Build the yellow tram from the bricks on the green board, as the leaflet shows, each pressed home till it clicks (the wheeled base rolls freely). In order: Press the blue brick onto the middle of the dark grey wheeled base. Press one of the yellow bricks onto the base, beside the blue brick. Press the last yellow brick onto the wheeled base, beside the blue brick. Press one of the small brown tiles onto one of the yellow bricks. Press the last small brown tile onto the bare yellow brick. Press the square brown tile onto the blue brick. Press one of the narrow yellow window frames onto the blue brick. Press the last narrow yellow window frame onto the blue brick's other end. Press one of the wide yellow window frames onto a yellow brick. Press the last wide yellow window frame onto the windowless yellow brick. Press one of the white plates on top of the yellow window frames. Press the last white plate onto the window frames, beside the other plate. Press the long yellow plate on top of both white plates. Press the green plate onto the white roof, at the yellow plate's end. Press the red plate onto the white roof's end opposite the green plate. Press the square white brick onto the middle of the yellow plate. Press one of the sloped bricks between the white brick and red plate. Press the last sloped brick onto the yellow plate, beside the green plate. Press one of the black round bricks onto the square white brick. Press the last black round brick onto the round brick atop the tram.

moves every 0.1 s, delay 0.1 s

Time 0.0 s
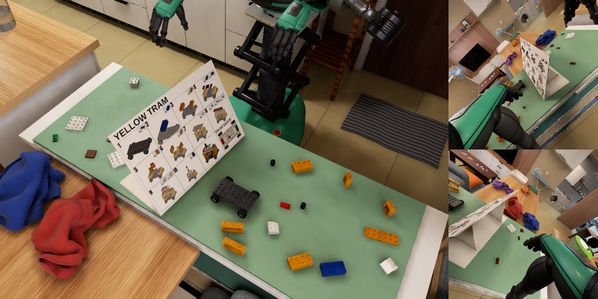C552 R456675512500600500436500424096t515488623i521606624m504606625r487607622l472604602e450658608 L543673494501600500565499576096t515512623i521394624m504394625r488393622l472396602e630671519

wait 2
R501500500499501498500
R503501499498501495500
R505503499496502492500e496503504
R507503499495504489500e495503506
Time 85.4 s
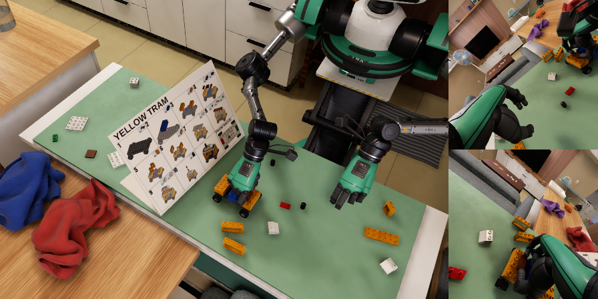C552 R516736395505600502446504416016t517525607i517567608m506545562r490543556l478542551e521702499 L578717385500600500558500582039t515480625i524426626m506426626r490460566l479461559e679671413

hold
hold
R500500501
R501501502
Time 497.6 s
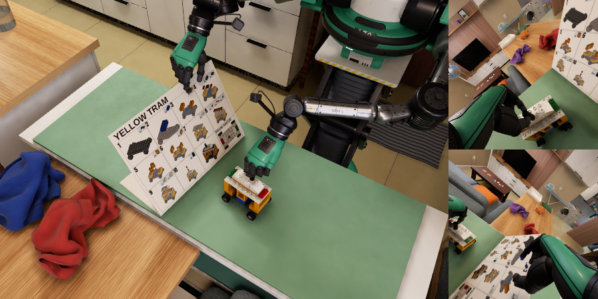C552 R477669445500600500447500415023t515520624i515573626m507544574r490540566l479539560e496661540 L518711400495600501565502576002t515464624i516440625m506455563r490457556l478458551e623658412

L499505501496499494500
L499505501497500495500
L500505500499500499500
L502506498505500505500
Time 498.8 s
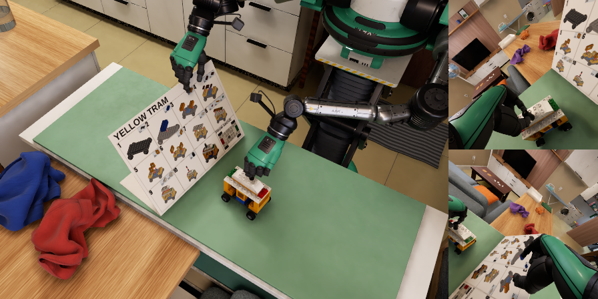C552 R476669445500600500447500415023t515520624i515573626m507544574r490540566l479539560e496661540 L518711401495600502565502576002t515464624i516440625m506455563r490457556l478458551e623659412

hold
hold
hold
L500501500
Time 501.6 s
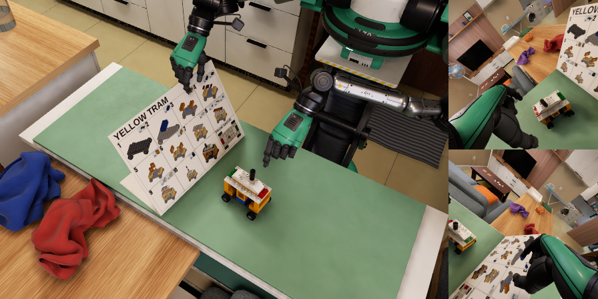C552 R477669445500600500447500415023t515520624i515573626m507544574r490540566l479539560e496661540 L536690403495600501564502576059t515503624i515402626m507456575r490459566l479461559e639651403

L515493503
L507496501
hold
hold
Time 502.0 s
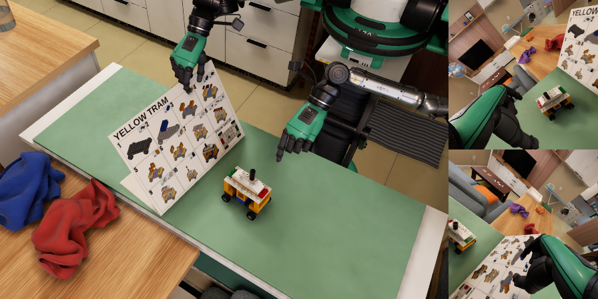C552 R476669445500600500447500415023t515520624i515573626m507544574r490540566l479539560e496661540 L541687404495600502564502576059t514503624i515402626m507456575r490459566l479461559e643650402

hold
hold
hold
hold
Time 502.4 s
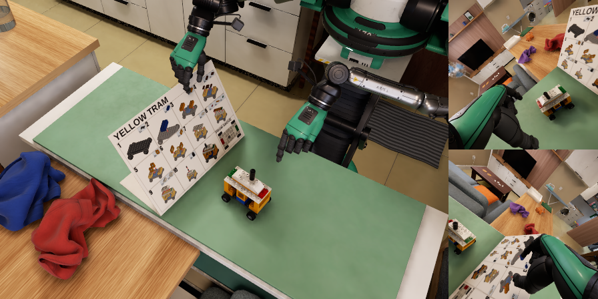C552 R476669445500600500447500415023t515520624i515573626m507544574r490540566l479539560e496661540 L541687404495600502565502576059t514503624i515402626m507456575r490459566l479461559e643650402

hold
hold
hold
hold
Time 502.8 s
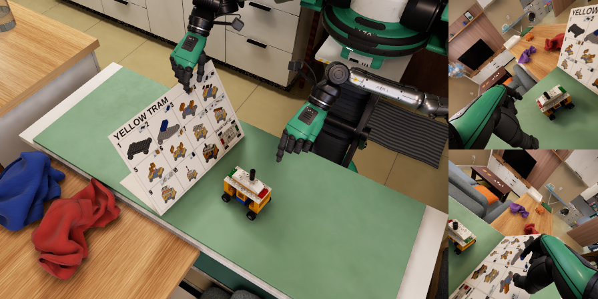C552 R476669445500600500447500415023t515520624i515573626m507544574r490540566l479539560e496661540 L541687404495600502565502576059t514503624i515402626m507456575r490459566l479461559e643650402

done
